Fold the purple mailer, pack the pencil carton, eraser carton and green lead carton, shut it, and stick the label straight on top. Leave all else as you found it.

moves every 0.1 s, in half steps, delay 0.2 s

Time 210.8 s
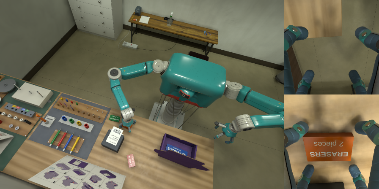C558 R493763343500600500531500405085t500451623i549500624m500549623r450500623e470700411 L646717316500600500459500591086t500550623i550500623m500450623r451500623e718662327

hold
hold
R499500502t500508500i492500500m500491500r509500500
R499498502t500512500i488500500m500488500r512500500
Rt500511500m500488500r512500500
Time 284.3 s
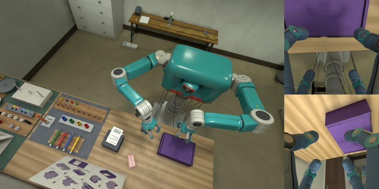C558 R531707315530591472595471508052t500467623i533500624m500533623r467500623e481675390 L581712316498600493410495458082t500548623i549500623m500452623r452500623e655649314

R501482503e505498498 L501482503e499490497
R501494503e502504501 L501494503
Re503506497
hold
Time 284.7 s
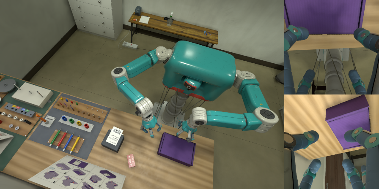C558 R531702315530591472595471508052t500467623i533500624m500533623r467500623e481674390 L581708316498600493410495458082t500548623i549500623m500452623r452500623e655647314

hold
R480504514493486519500t500501500i497500500m500498500r501500500 L527508471503500499500t500499500i498500500m500502500r502500500
R459516526487472538500t500510500i489500500m500490500r510500500 L553522440t500490500i490500500m500510500r510500500
R451522531483466547500t500511500i487500500m500488500r511500500 L567530426504500499500t500488500i488500500m500512500r512500500
